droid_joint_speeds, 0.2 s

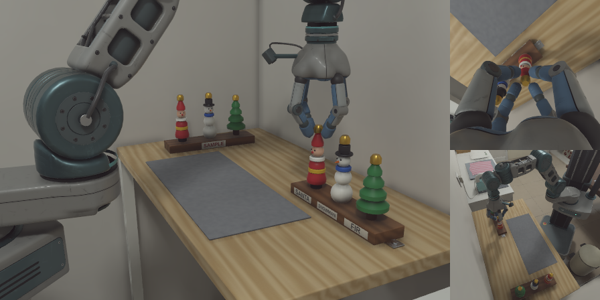R joints 49 -17 32 72 1 76 2, 554 -369 148, 0 0 -100, 82 -57 0, 27, tips 0 -23 158, 23 0 158, 0 23 157, -23 0 158. Torso joints 508. Camera -289 -586 370, 85 43 -30, 44 -90 -2

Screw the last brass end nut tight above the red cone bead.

[0.18, -0.20, 0.03, -0.05, -0.11, 0.00, -1.88, 0.83, 0.000, 0.000, 0.000, 0.000, 0.000, 0.000, 0.000, 0.000, 0.000, 0.000, 0.000, 0.000, 0.000]
